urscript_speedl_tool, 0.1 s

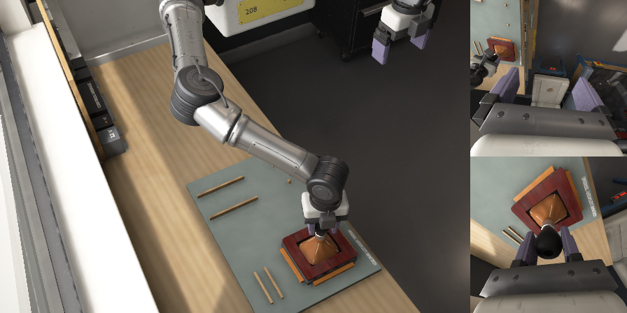R 140 952 602, 0 100 0, 100 0 6, 41. L 317 652 860, 0 100 0, 90 0 44, 94. Camera 1096, -5 75 65, 100 7 0

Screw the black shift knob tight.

speedl(in_tool([0.000, 0.000, 0.000, 0.00, 0.00, 1.96]), a=5) # right
rq_move(167) # right
speedl(in_tool([0.000, 0.000, 0.000, 0.00, 0.00, 0.00]), a=5) # left
rq_move(0) # left
